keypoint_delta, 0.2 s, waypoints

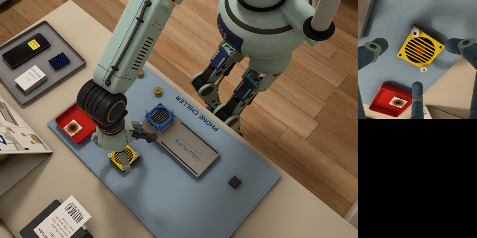R -155 818 332, 0 100 1, -66 1 -75, 84, tips 0 -51 147, 43 25 147, -43 25 147. Base. Camera 888, -1 89 46, 100 1 0

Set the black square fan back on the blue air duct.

R499506499498501492498499504t500501500i498499500m502499500 B500500500
